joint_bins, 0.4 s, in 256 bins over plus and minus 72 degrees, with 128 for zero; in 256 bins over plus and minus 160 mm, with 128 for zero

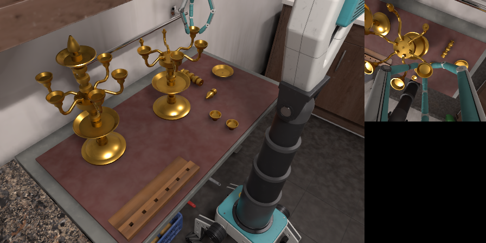R joints 131 25 -122 123 122 -56 173, 437 -8 330, -5 13 -99, -7 -99 -12, 38, tips 0 -27 199, 21 12 198, -21 11 198. Torso joints 534. Base. Camera -191 693 791, 50 -51 -70, -71 -70 1

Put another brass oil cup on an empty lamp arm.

153 105 106 131 161 155 125 33 128 128 128 128 128 128 128 128 128 128 128 128 128
